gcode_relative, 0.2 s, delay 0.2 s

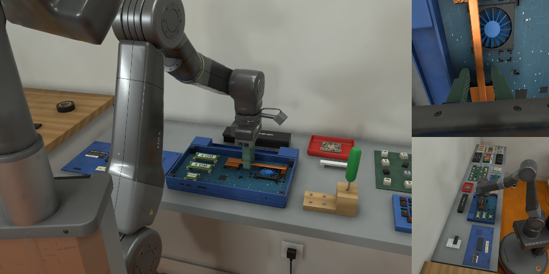R 440 -277 862, 0 -1 -100, -94 33 0, 32. Base. Camera -486 -192 1438, 88 3 -47, 0 -100 -5

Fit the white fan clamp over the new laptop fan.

G91 G1 X0.7 Y0.0 Z12.7
